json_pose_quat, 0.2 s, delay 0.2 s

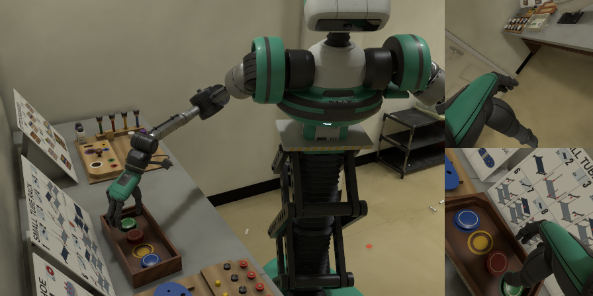R 214 -616 94, 0 -1 -100, 79 -61 1, 66, tips 15 6 125, 24 87 126, 6 87 125, -10 40 66, -21 39 60. L 457 230 313, 0 0 -100, -100 0 0, 96, tips 15 12 123, 21 -106 124, 4 -106 125, -13 -107 122, -28 -104 102. Base. Camera 1229 -378 844, -89 3 -46, 4 100 -1
{"right": {"position": [0.214, -0.616, 0.094], "rotation": [0.006, 0.897, 0.441, -0.002], "gripper": 0.066, "thumb": [0.015, 0.006, 0.125], "index": [0.024, 0.087, 0.126], "middle": [0.006, 0.087, 0.125], "ring": [-0.010, 0.040, 0.066], "little": [-0.021, 0.039, 0.060]}, "left": {"position": [0.457, 0.230, 0.313], "rotation": [0.001, 0.707, -0.707, 0.000], "gripper": 0.096, "thumb": [0.015, 0.012, 0.123], "index": [0.021, -0.106, 0.124], "middle": [0.004, -0.106, 0.125], "ring": [-0.013, -0.107, 0.122], "little": [-0.028, -0.104, 0.102]}, "base": [0.000, 0.000, 0.000]}

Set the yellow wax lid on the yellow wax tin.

{"right": {"position": [0.213, -0.616, 0.093], "rotation": [0.006, 0.897, 0.441, -0.001]}, "left": {"position": [0.456, 0.229, 0.314], "rotation": [0.000, 0.707, -0.707, 0.000]}, "base": [-0.004, -0.032, -0.201]}
